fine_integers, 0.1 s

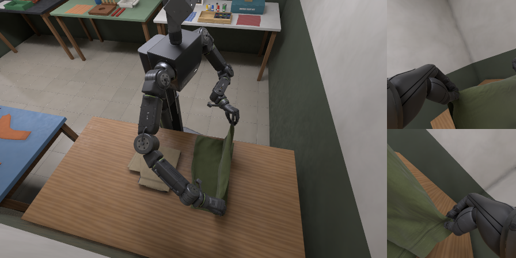R 570 -504 143, 30 8 -95, 92 24 31, 0, tips 12 29 104, 19 40 105, 4 40 106, -11 38 102, -23 40 92. L 450 -102 254, 52 -54 -67, -75 10 -66, 0, tips 12 -30 105, 17 -41 105, 3 -40 106, -11 -38 103, -23 -40 92. Base. Camera 568 -700 1045, -31 48 -82, 87 49 -4
57031,-50441,14289,17846,23213,3701,0,1241,2893,10392,1923,3970,10474,439,3978,10591,-1066,3850,10206,-2270,3950,9184,45022,-10249,25423,-16319,22388,-12244,0,1164,-3042,10475,1734,-4093,10504,339,-4046,10624,-1094,-3788,10253,-2288,-4019,9208,0,0,0

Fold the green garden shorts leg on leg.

58787,-49975,15582,17842,23193,3718,0,1476,4901,9585,1611,2831,9914,423,3245,10190,-1064,3837,10203,-2316,4023,9182,47880,-9429,27420,-15937,22196,-12534,0,1388,-4171,10133,1656,-3326,10246,350,-3697,10417,-1092,-3779,10251,-2280,-4016,9208,12,2,-2
